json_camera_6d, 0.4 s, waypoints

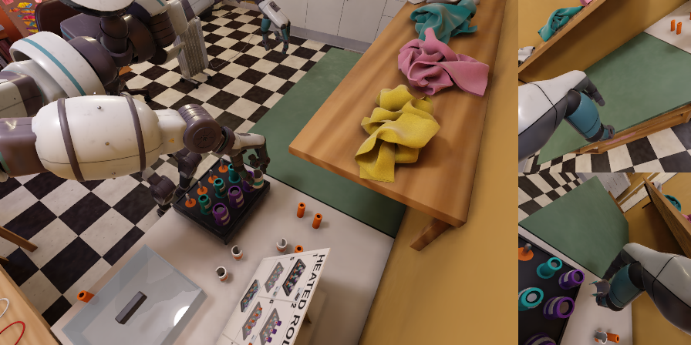R -6 3 718, 27 76 59, 69 -58 44, 17, tips 21 31 153, 23 82 155, 9 54 80. L 69 -513 1023, 3 62 78, -87 -37 33, 34, tips 21 -21 153, 21 -95 155, 9 -54 93. Base. Camera 722, -3 -62 -78
{"right": {"position": [-0.006, 0.003, 0.718], "rotation": [-0.678, -0.289, 0.676, 0.685, -0.582, 0.438], "gripper": 0.017, "thumb": [0.021, 0.031, 0.153], "index": [0.023, 0.082, 0.155], "middle": [0.009, 0.054, 0.080]}, "left": {"position": [0.069, -0.513, 1.023], "rotation": [-0.498, 0.690, -0.525, -0.866, -0.373, 0.332], "gripper": 0.034, "thumb": [0.021, -0.021, 0.153], "index": [0.021, -0.095, 0.155], "middle": [0.009, -0.054, 0.093]}, "base": [0.000, 0.000, 0.000]}

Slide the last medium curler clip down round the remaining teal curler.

{"right": {"position": [-0.040, -0.023, 0.732], "rotation": [-0.906, 0.022, 0.422, 0.259, -0.761, 0.595], "gripper": 0.003, "thumb": [0.022, 0.041, 0.151], "index": [0.024, 0.070, 0.152], "middle": [0.009, 0.056, 0.079]}, "left": {"position": [0.069, -0.512, 1.022], "rotation": [-0.498, 0.691, -0.524, -0.866, -0.374, 0.331], "gripper": 0.034, "thumb": [0.021, -0.020, 0.153], "index": [0.021, -0.096, 0.155], "middle": [0.009, -0.055, 0.092]}, "base": [0.000, 0.000, 0.000]}
